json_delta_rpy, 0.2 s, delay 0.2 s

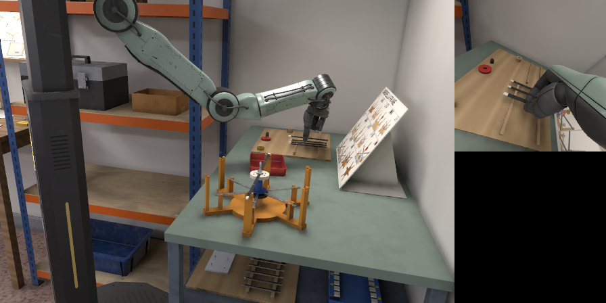R 759 -81 68, -6 19 -98, 78 62 7, 0, tips 19 46 148, 22 67 150, 8 54 76, -14 51 67. Base. Camera -207 -1142 470, 47 82 -32, 87 -49 3

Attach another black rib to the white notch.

{"arm": {"position": {"x": -0.2, "y": 0.1, "z": 20.6}}}
